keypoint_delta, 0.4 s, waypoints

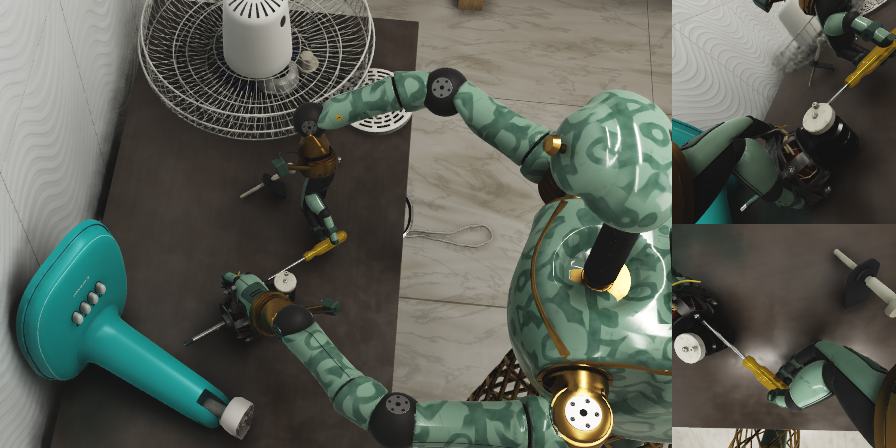R 37 1567 883, 40 38 -83, -27 92 29, 10, tips 11 26 105, 16 49 106, 3 50 105. L -88 1567 763, -12 99 12, 61 17 -78, 71, tips 3 0 103, 19 -84 106, 4 -81 105. Camera 1615, 3 86 50, 100 -3 0

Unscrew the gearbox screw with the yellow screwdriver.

R497501497498509504503490498t502517495i500486494m500496498 L501505500490497513508501490t512452490i498531502m500517499
